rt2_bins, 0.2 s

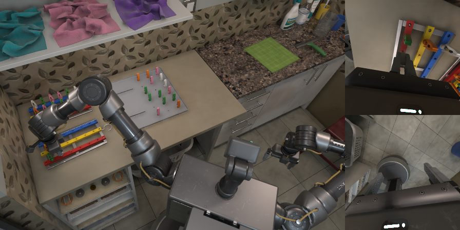R 387 -244 882, 0 0 -100, 0 -100 0, 110. L 38 729 923, 0 0 -100, 62 78 0, 11. Base. Camera -297 114 1977, 56 16 -81, 34 -94 6

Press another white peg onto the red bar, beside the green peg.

0 128 128 128 128 128 128 0 128 128 127 128 128 128 255 128 128 128
